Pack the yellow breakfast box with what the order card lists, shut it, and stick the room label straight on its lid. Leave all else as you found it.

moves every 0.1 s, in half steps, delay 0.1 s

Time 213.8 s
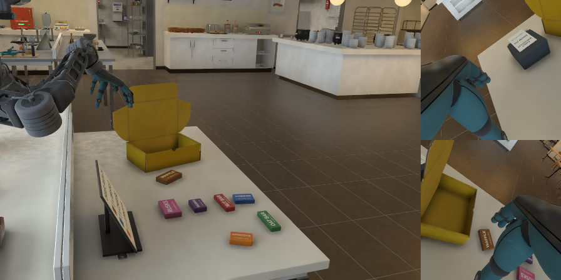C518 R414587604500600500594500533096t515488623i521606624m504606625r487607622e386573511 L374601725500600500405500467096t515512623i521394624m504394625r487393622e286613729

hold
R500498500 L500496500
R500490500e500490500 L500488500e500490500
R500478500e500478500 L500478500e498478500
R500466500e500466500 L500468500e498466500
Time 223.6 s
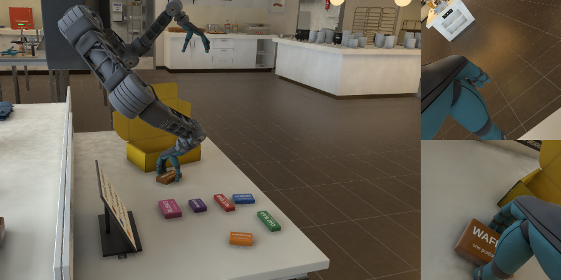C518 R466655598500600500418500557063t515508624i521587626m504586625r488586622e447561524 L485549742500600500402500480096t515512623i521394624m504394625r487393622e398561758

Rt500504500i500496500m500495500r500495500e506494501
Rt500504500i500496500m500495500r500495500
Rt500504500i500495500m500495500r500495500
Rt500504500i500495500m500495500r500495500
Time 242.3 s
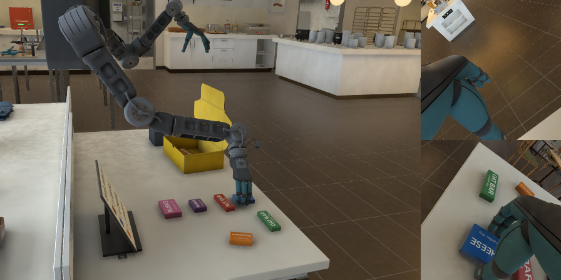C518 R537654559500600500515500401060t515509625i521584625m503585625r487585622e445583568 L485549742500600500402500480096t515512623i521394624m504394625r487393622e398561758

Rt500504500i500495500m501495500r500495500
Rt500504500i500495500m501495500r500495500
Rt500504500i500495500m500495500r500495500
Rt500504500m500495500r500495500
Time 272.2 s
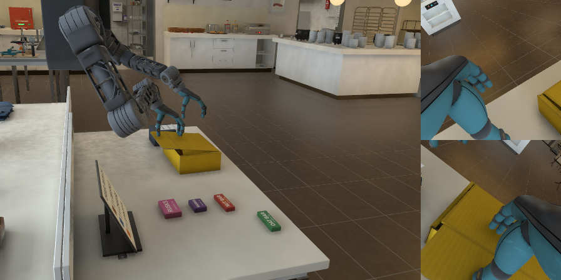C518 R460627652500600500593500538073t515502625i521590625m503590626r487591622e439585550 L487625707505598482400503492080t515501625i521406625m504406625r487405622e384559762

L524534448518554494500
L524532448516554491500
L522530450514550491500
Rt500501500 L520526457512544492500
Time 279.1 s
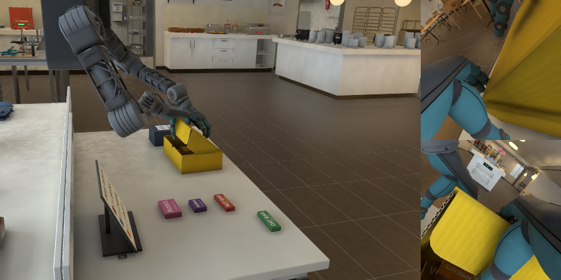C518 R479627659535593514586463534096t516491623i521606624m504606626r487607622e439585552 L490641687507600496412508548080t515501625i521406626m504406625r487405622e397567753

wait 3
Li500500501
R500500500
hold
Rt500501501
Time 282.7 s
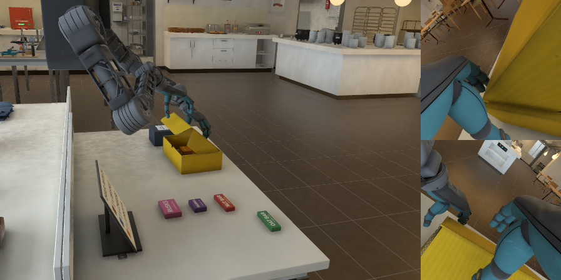C518 R470606656516598506591483538076t515503625i521593626m504593625r488592622e442583553 L490641686507600496413508548080t515501625i521406625m504406625r487405622e397567753

R498540498503498495500t500501499i500497499m500495500r500496500
R498544498504498491500t500503500i500496500m500495500r500496500
R500544498505500485500i500495500m500495500r500495500e487504483
R504542501509500477500t499505500i500494500m500495500r500495500e485504484
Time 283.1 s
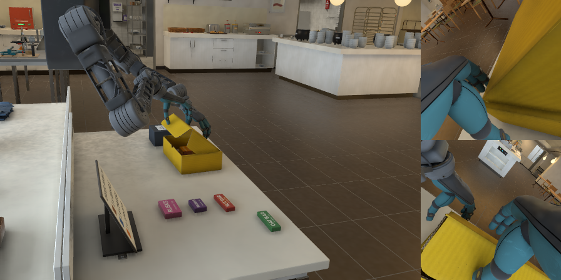C518 R470616655522597509589476538067t516504625i521587625m504586625r488586622e439584550 L490641686507600496413508548080t515501625i521406625m504406625r487405622e397567753

R508538502510500476500t499500500i500495500m500495500r500495500e485504486
R508534502509500479500t500501500i501500500m499500500r500495500
R504534501508500481500t500505500i500499500m500501500r500497500
R497534497508500481500t500509500i500498500m500501500
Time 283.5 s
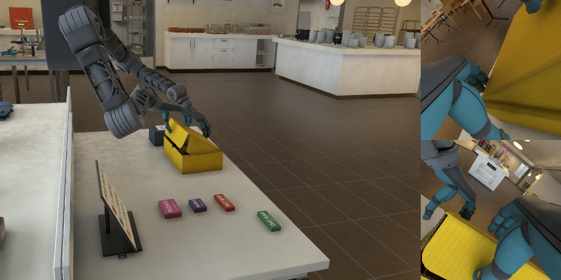C518 R471622656535592515585462536066t515503624i521584625m504583625r488581622e435585548 L490641686507600496413508548081t515501625i521405625m504406625r487405622e398567753

R489534495506500483500t500508500i500499500r500501500 Li500502501
R487532493505500487500t500502500i500503500m500503500r500505500
R487526495t500497500i500507500m500506500r500509500
R489518493500500502500t500496500i500507500m500506500r500509500 Li501503500
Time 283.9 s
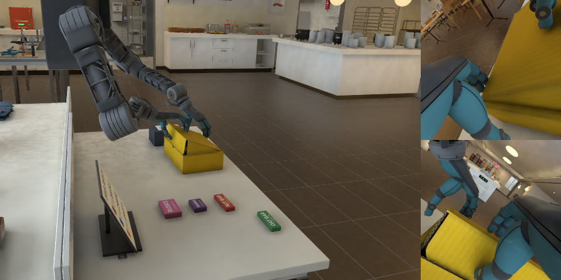C518 R469629655545587519581452534063t515507624i521584625m504585625r488583622e431587546 L490641686507600496413508548081t515501625i520405626m504406625r487405622e398567753

R489510495499500506500t500496500
R489508495496500507500t500499500i500501500m500501500r500501500
R487512495496500509500t500494500i500506500m500506500r500506500 Li501501500
R487514495495500511500i500506500
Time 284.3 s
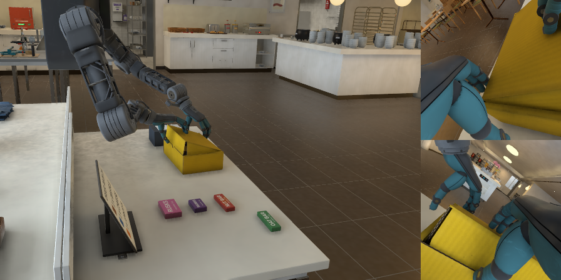C518 R467631654541590517583456535075t515503624i521593625m504593625r488591622e430587546 L490641686507600496413508548080t515501625i521407625m504406625r487405622e397567753

R487514495495500513500i500505500m500505500 L502496502
R489516495493500515500i500502500e506498501 L505492507500498498500
R491522496492500517500e507498504 L511480515
R493528496494500519500i500498500m500498500e505500505 L515470524500498500500i500499500
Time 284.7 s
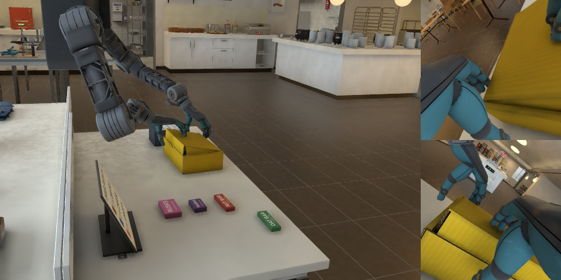C518 R464634653533593513586464537086t515498624i521599625m504599625r488596622e431587546 L490640687507600496412508547080t515501625i522407625m504406625r487405622e397566754

R494530499494500517500m500496500e503502507 L517466526500496500500
R496524499495500513500i500497500 L514474522
R496516499496500507500m500494500 L508484510
R498510498i500498501
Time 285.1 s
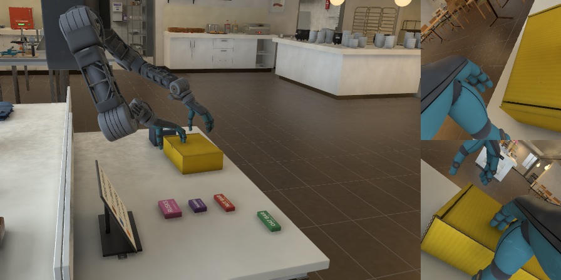C518 R463639652524597510589474538085t515498624i521597625m504600624r488596622e431587547 L494634692508600496411509546080t515501625i522406625m504406625r487405622e398563756

Rm501493501
R497510497i500498501m501492502
Rm501491502
R497504497i500497500 L498494502
R497494497m500490501 L498484502i499501500m500501500r500501500
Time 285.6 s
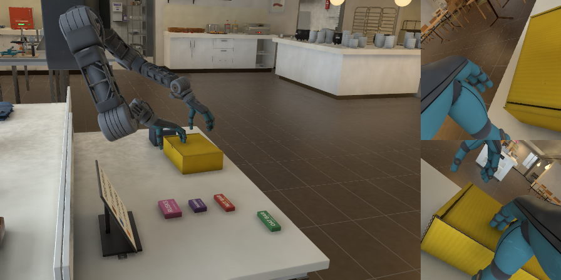C518 R463639652524596510589474538084t515498624i521596626m504599625r488596622e431587547 L494634692508600496411508546080t515501625i522406625m504406625r487405622e398563757

R498476500m500490501 L495474505502494502500t500489500i499512500m500512500r500512500
R500454500499500504500t500502500i500499500r500499500 L491466510502488509500
R511442496499494506500t500513500i500488500m500491500r500489500 L485468521506480520500t500490500i500511500m500512500r500511500e506480512
R522446493494486509500m500488499 L480474532510472529500t500490500i500511500m500512500r500512500
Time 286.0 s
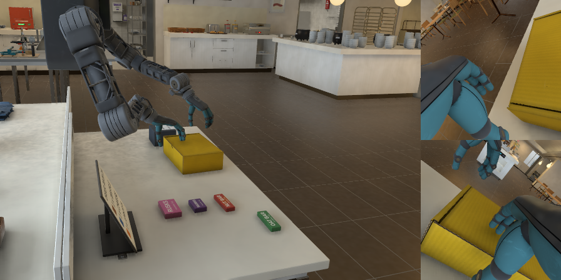C518 R463632652522597509589476538077t515499624i521593626m504589626r488595622e433586546 L492628694503600498409504540060t515492625i521417626m504416626r487416622e398560759

R538460486491474514500t500512500i500489500m500488499r500489500e551458473 L475482539510464535500t500490500i500512500m500512500r500512500
R548474480487464520500t500511500i500489500m500487500r500488500e561444465 L469488544508460539500t500491500i500505500m500506500r500505500
R558484472484458523500t500511500i500488500m500488500r500488500e564434463 L470492549505460540500t500499500i500501500r500504500
R562490473482454525500t500510500i500488500m500488500r500488500e564432471 L470492551503460542500t500497499i500504499m500503499
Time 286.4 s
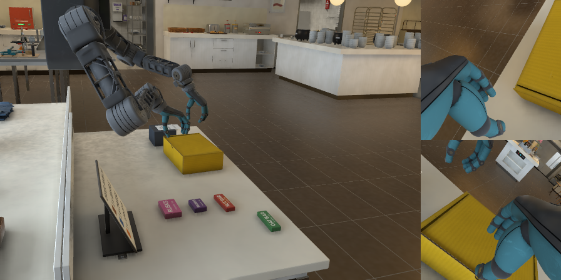C518 R472625647507600503579492561040t515517624i521574626m504571626r488577622e445575539 L485624704474597501404474511039t515481625i521427626m504428626r487427622e400557759

R562494473480454524500t500509500i500487500m500494500r500487500e563432486 L470494551500458543500t500496500i500503500m500502500
R561494475478454524500t500510500i500494500m500495500r500489500 L470494551499458543500t500496500i500502500
R559494474477452521500t500504500m500499500 L470494549495462540500t500492499i500504500m500502500
R557494476475452519500t500503499i500496499m500496499 L473494547494466536500t500498500i500501500m500501500
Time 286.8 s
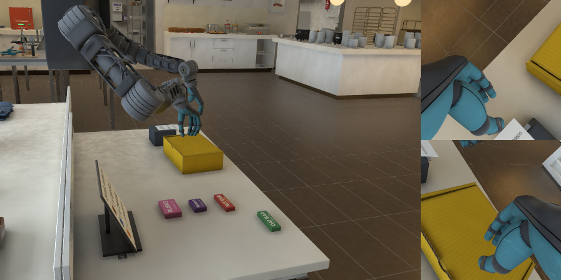C518 R485624641493599487553515583021t515528624i521564626m504563625r488563622e457562538 L477622715448584488417446484031t515477624i521431625m504430625r487429622e402556760

R555496476474452517500t500504500i500498500m500499500 L477496538494472527500i500499500m500499500
R555496476472452514500t500503499i500497499 L484496525496480520500m500499500
R550496477473454510500t501507499i500496499m500498500 L491498512497488512500t500501500
R544498479473458508500t500501500i500499500m500499500 L499500506
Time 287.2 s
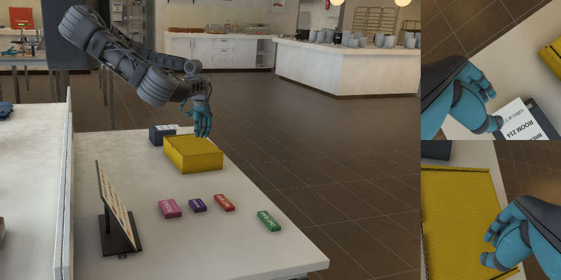C518 R497623635492593465520536591014t515532624i521560625m504561625r488562622e466555547 L473621720438575475430433474031t515476624i521430625m504430625r487429622e402555760

R535498483478466505500t500504499i500498499m500499499
R525498487485476503500t499499501i500503501m500501500
R514500491491486502500
Rt500498501
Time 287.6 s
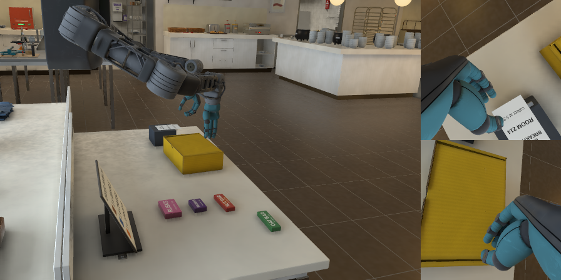C518 R503622631497588453502547588014t515533624i521561625m504561625r488562622e470552553 L473621720438574475430433473032t515476624i521430625m504430625r487429622e402555760

hold
hold
L497512497
L495524497
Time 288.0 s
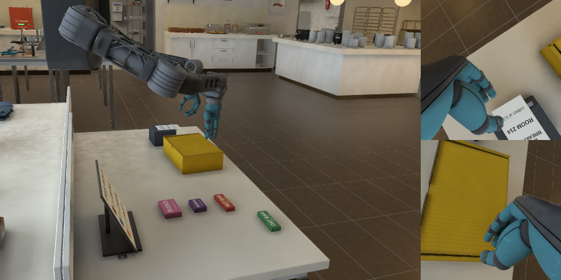C518 R503622631497588452501548588015t515532624i521562626m504561625r488562622e470552553 L473622720438575475430433473032t515476624i521430625m504430625r487429622e402555760

L491540496502502500500
L489550495t500496500i500504500m500504500r500504500
L485552495t500496499i500503499m500501499
L483544492t500497500i500503500m500503500
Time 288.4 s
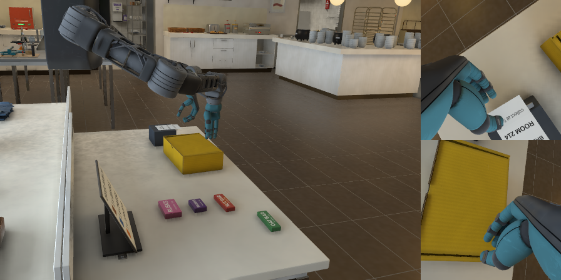C518 R503622631497588452501548588015t515532624i521562626m504561625r488562622e470552553 L470633719438575477430433474026t515473624i521433625m504432625r487432622e401558758

L477534491t500496499i500502499
L474526490500500500500t500498500i500503500m500504500r500505500
L477514493t500497500i500504500m500505500r500506500
L485506495t500498501m500505500r500506500
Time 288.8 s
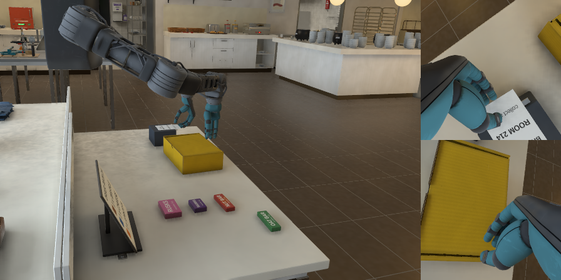C518 R503622631497588452502548588015t515532624i521562626m504561625r488562622e470552553 L465637717438575477430433474019t515470624i521436625m504436625r487437622e398560759

Lt500498500i500497500m500499500r500506500
L498500500t500497500m500497500r500506500
Lt500496500r500506500
Lr500506500
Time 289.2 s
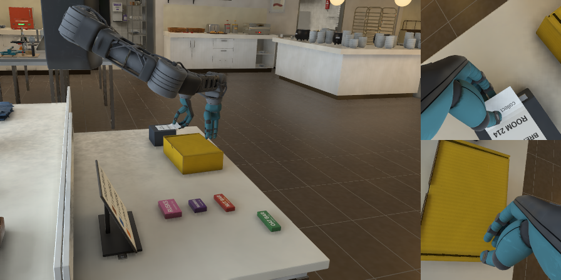C518 R503622631497588452502548588015t515532624i521562626m504561625r488562622e470552553 L465637717438575477430433474018t515467624i521433625m504434625r487445622e398560759

Lt500496500i500499500r500505500
Lt500496500i500499500
Lt500496500
Lt499496500i500499500
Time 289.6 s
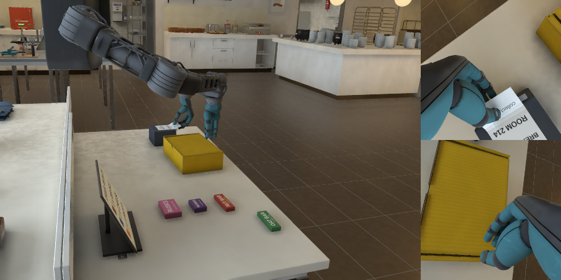C518 R503622631497588452502548588015t515532624i521562626m504561625r488562622e470552553 L465637717438575477430433474014t516462624i521432625m504434625r487449622e398560759

Lt499496500i500499500
Lt500496500
Lt500496500i500499500
Lt501496499i500503500m500502500r500490500
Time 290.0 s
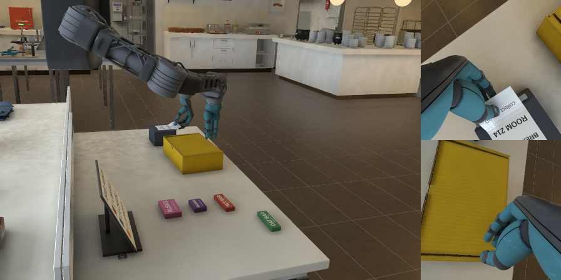C518 R503622631497588452502548588015t515532624i521562626m504561625r488562622e470552553 L465637717438575477430433474010t515458624i521431625m504434625r487448622e398560759

Lt500498500m500505500r500499500
Li500504500r500502500
Li500504501m500505500
Lm500505500
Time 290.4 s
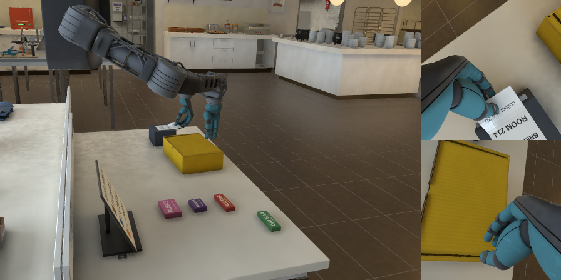C518 R503622631497588452502548588015t515532624i521562626m504561625r488562622e470552553 L465637717438575477430433474004t515457624i521435626m504439626r487448622e398560759

Lt500502500i500505500m500506500
Li500507500m500500499
Li500507500
Li500506500
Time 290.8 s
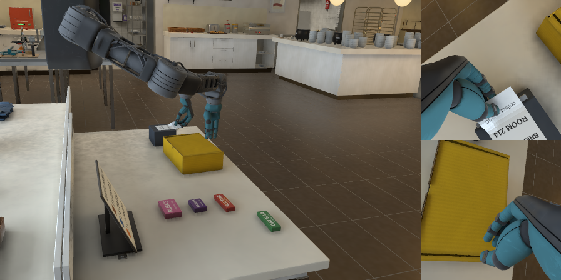C518 R503622631497588452502548588015t515532624i521562626m504561625r488562622e470552553 L465637717438575477430433474002t515458624i521442626m504440625r487449622e398560759

Lt500499499i500502499m500501500r500499500
Lt501492498i500504498m500503500
Lt501487495i500506497m500504499
Lt501486494i500507497
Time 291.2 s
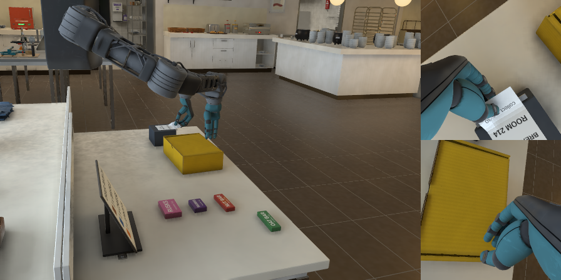C518 R503622631497588452502548588015t515532624i521562626m504561625r488562622e470552553 L465637717437574477430433474000t515457624i521443625m504443625r487448622e398560759

Lt501487495i500508497m500502499
Lm500502499
hold
L500494498
L497488497
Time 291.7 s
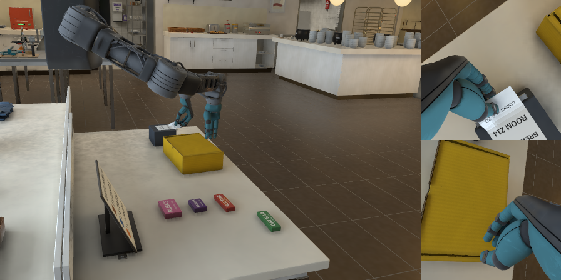C518 R503622631497588452502548588015t515532624i521562626m504561625r488562622e470552553 L465636717437574477431433473000t515456623i522444625m504443624r487448622e398560759

L493476496
L489464495m500503499
L485452493
L481446492
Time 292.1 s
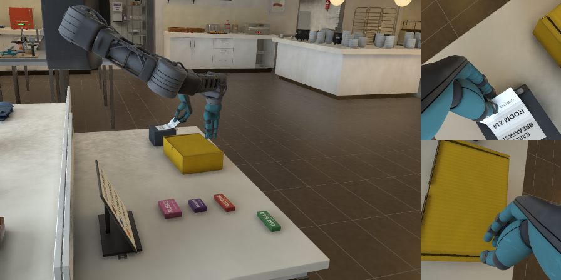C518 R503622631497588452502548588015t515532624i521562626m504561625r488562622e470552553 L462630716438575477430433473000t515455623i522444625m504443624r487448622e396557761

R500500500 L479442491
R502498500500500498500 L479438491
L479436491500502502500
L480436487500506502500
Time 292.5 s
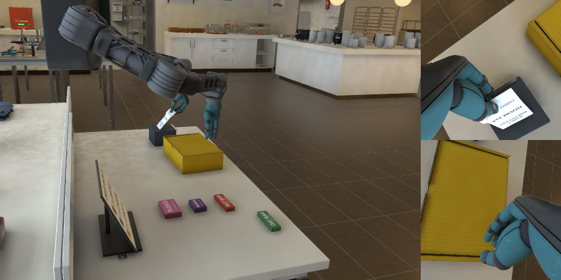C518 R503622631498588453502547588015t515532624i521562626m504561625r488562622e470552553 L458617714438575477430433474000t515455623i522444625m504443624r487448622e393552765

L488446481500518502500
L500462473499530504500e528496496
L512484464499542504500
R500498500 L519500459499552504500
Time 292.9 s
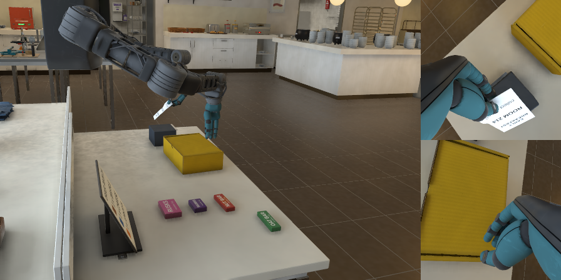C518 R503622631498588453502547588015t515532624i521562626m504561625r488562622e470552553 L458608708432573493427432492000t515455623i522444625m504443624r487448622e397551764

L520508455499558504500
L520510455499560504500
L518508457501560504500
L518506459502560502500
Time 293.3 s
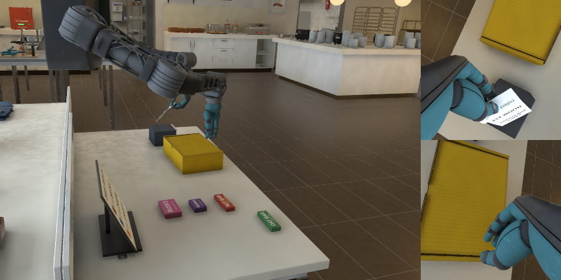C518 R503622631498588453502547588015t515532624i521562626m504561625r488562622e470552553 L462610700433571523433430523000t515455623i522444625m504443624r487448622e409556756

R500498500 L513504460502560502500
L510502463502558502500
L508502463502558502500
L508502465502560502500
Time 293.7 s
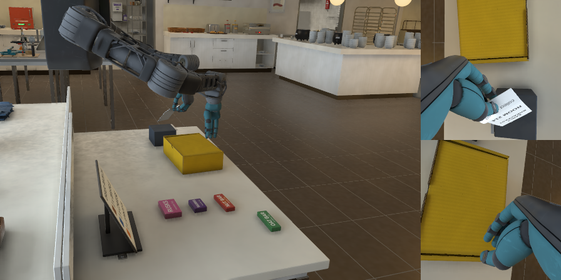C518 R503621631498588453502547588015t515532624i521562626m504561625r488562622e470552553 L465610694446570547448428546000t515455623i522444625m504443624r487448622e418557749

L508500465503560503500i499507498m501504498
L508500467503558503500
R502498500500502498500 L508500467502558500500e532490476
L505502468502558500500
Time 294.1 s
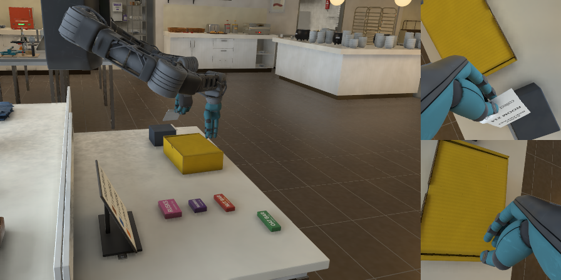C518 R503621631498588453503547588015t515532624i521562626m504561625r488562622e470552553 L467610687471568568473426562000t515455623i521444625m504444624r487448622e426557743

L505500468504560501500
L505500468504560501500
L505500468502558500500
L507500471502558500500
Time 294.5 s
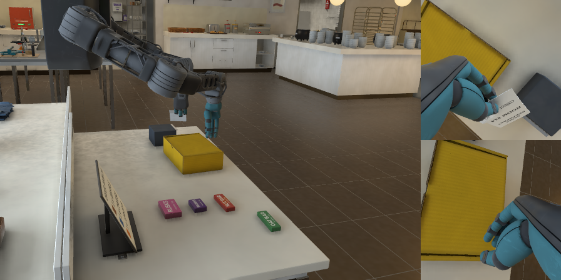C518 R503621631498588453503547588015t515532624i521562626m504561625r488562622e470552553 L470610680506565575505424565000t515455623i521444625m504444624r487448622e431555739

L508502467504558499500
R500498500 L509502459504560499500
L510500449502560498500
L513500441502558498500
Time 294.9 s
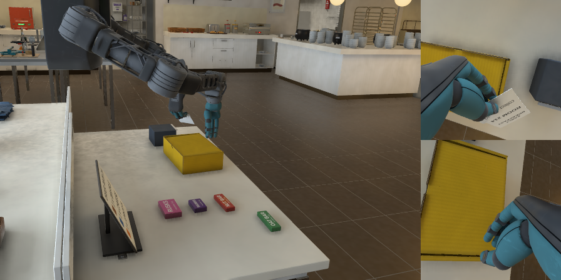C518 R503621632498588453503547588015t515532624i521562626m504561625r488562622e470552553 L473610672535563569529423557000t515455623i521445625m504444624r487448622e435554734

L515500436502558498500
L517500434502558498500
L517502436501558496500
L516506438501556496500
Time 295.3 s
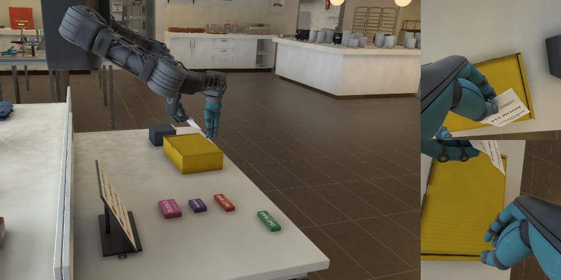C518 R503621632498588453503547588015t515532624i521562626m504561625r488562622e470552553 L478611656565561546550421536000t515455623i521445625m504444624r487448622e441552726

R500500502 L513518450502546498500
R499500504 L510530463500532498500
R494504517 L505542479500518500500e503506486
R487508532 L500550490500508500500t502489496
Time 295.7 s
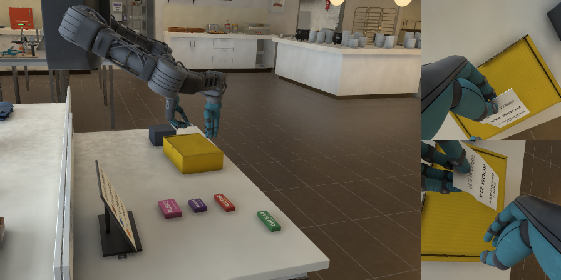C518 R503621634498588453503547588015t515532624i521562626m504561625r488562622e470552554 L480618648573560532555420523000t515455623i521445625m504444624r487448622e443552721

R479512548 L495552497
R475516558 L488548497
R474520560 L487542495
R477522554 L487534493
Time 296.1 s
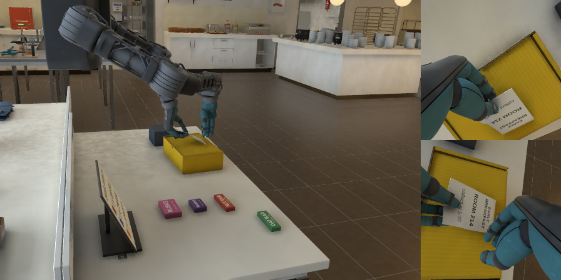C518 R497625646498588453503547588015t515532624i521562626m504561625r488562622e470555563 L478627647573560532555420523000t516455624i521445625m504444624r487448622e441556719

R483524539 L489526495
R489528522 L494516499
R496526509 L498508500
R500518502e499500504
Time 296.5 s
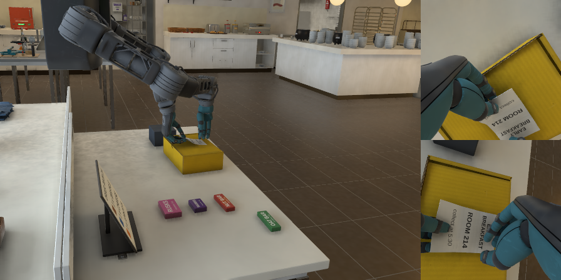C518 R496630650498588453503547588015t515532624i521562626m504561625r488562622e469558569 L477630647573560532555420524000t516455624i521445625m504444624r487448622e441558718

R500510500
hold
hold
hold
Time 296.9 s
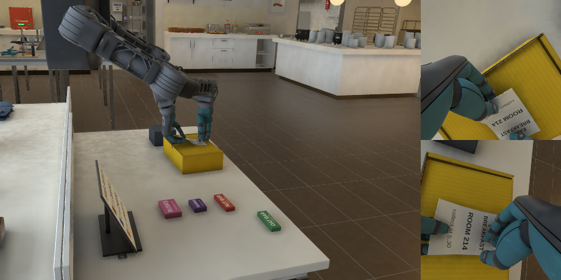C518 R495631650498588453503547588015t515532624i521562626m504561625r488562622e469557569 L477631647573560532555420524000t516455624i521445625m504444624r487448622e441558718

L498500498
R500498500500500498500 L499500496500498500500
L499500494500496500500
R500498498502498500500 L500500492500494500500
L500500492
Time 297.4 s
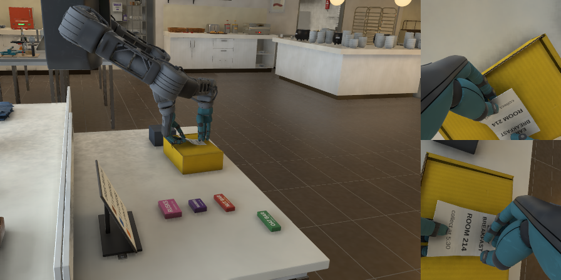C518 R495631650499588453503547588015t515532624i521562626m504561625r488562622e469557569 L476631646573560533555420525000t516455624i521445625m504444624r487448622e441559717

R500500498500500500500 L499500494500496500500
L498500498
hold
hold
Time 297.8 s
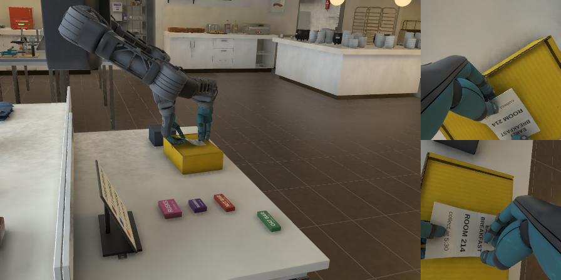C518 R496631650499589453503547588015t515532624i521562626m504561625r488562622e469557569 L476631645572560535554420526000t516455624i521445625m504444624r487448622e441559716

hold
R500506500
R500512500
R500514500
R500514500
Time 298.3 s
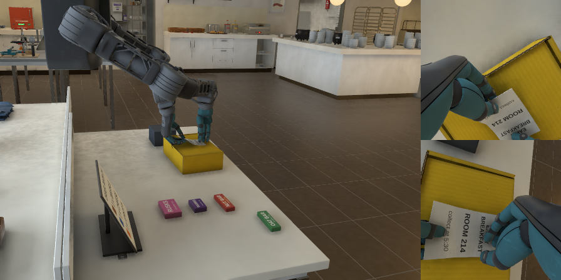C518 R496633650499588453503547588015t515532624i521562626m504561625r488562622e469558569 L476631645572560535554420526000t516455624i521445625m504444624r487448622e441559716

R500514500
R500514500
R500514498m500502501
Ri500504501
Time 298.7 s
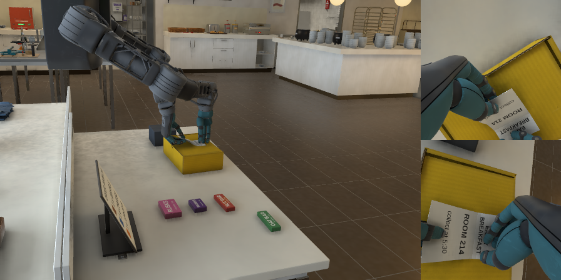C518 R496634651499589454503546589011t515532624i521557624m504558624r488562622e468559570 L476631645572560535554420526000t516455624i521445625m504444624r487448622e441559716

R499512494i500506501m499505502
R499512494i500507502m499506503
R499512494i500508502m499508503
Ri500509503r500501500
Ri501510503m499510504
Ri501511503
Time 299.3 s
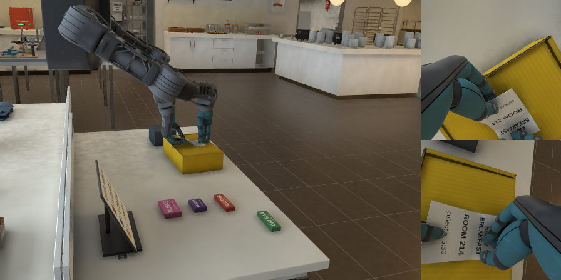C518 R496634651499589454503546589011t515532624i521557624m504558624r488562622e468559570 L476631645572560535554420526000t516455624i521445625m504444624r487448622e441559716

Ri501512503m499511504 Lt502491497i499505498m500503499
Ri501513503m499512504 Lt501497499i500502500m500501500
Rm499513504 L500498500t500501500i500499500m500499500r500499500
Ri501514504m499513505 Lt500503500i500497500m500497500r500496500
Ri501514504m499513505 Lt500505500i500494500m500495500r500494500
